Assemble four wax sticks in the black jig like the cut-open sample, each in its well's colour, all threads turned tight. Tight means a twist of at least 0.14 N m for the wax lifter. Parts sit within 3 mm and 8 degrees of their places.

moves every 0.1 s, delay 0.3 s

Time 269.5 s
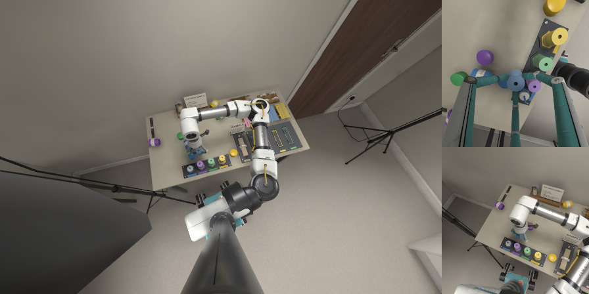C569 R468717321500600500510500400033t500478699i520512699m480512699e548655355

R479509470
R487511481
R493511490
R497508495
R499505497
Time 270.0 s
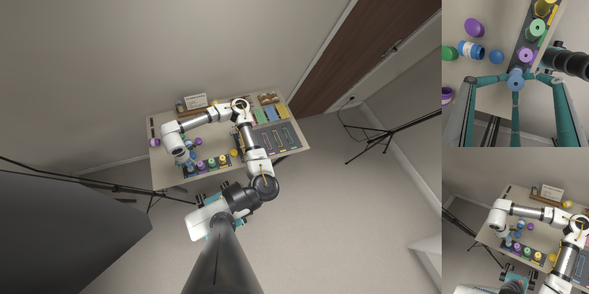C569 R454716302500600500510500401033t500478699i520512699m480512699e525655353

R499503498
hold
hold
R500499499
hold
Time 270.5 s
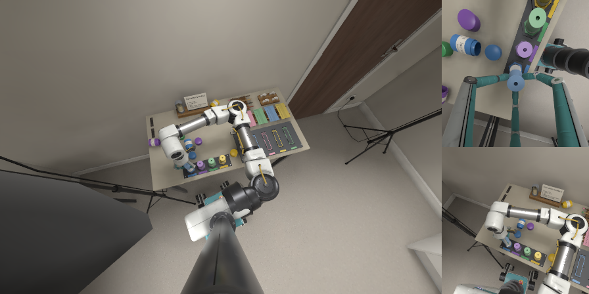C569 R453719301500600500510500401033t500478699i520512699m480512699e524656353

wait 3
R500500500
R500502501499500500500
R500504501
R500505500
R500506499
R500506498
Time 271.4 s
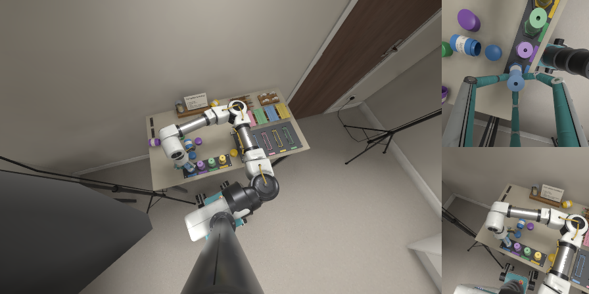C569 R453719301500600500510500401033t500478699i520512699m480512699e524657353

R500506498
R499506499t500510497m516491494
R499506499
R499506499
R500506498
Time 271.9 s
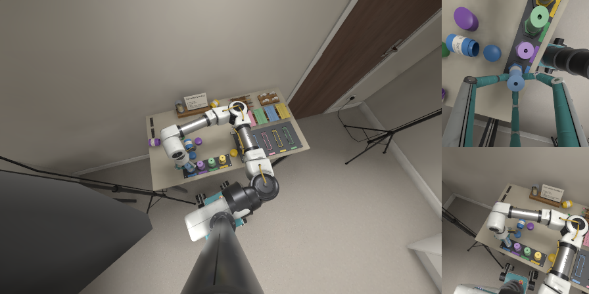C569 R453722301500600499510499401033t500478699i520512699m480512699e525659353

R500506498
R500506498
R499506499
R499506499
R500506499
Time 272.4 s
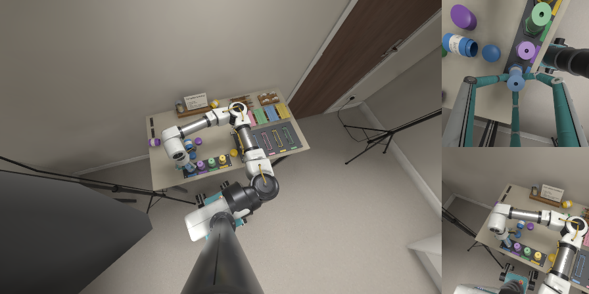C569 R453725301500600499510499401033t500478699i520512699m480512699e525660353

R500506499
R500506499
R499506499
R499506498
R499506498
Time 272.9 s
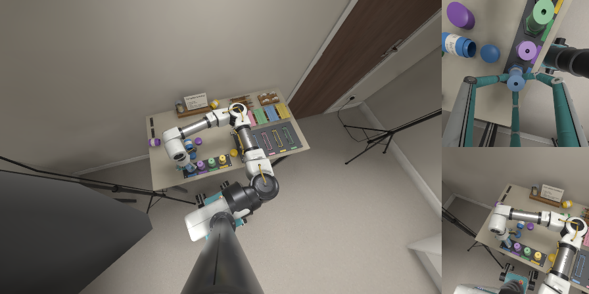C569 R453728301500600499510499401033t500478699i520512699m480512699e526662352

R500506498
R500506499
R500506499
hold
hold
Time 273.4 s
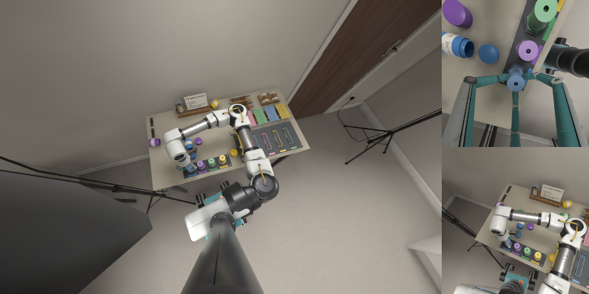C569 R453731301500600499510499401033t500478699i520512699m480512699e526663352

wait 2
Rt500505499i492496498m508495498
Rt500499500i500500501m500500501
Ri501500500m499500500
Rt500499500i501501500m499501500
Rt500498500i502501499m499501499
Rt500497500i502502500m498501500
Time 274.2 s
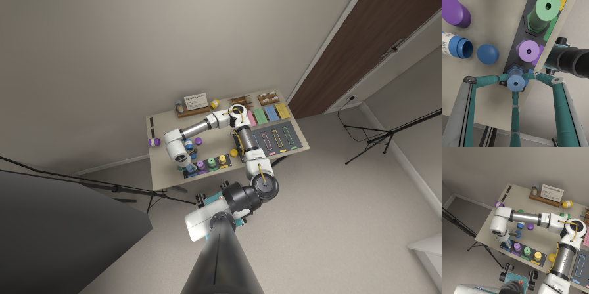C569 R453732301500600499510499401036t500476699i521513700m478513700e526664352

Rt500491500i507504500m493504500
Rt500486500i511506500m489507500
R499500498t500486500i512507500m488507500
hold
Ri504502500
hold
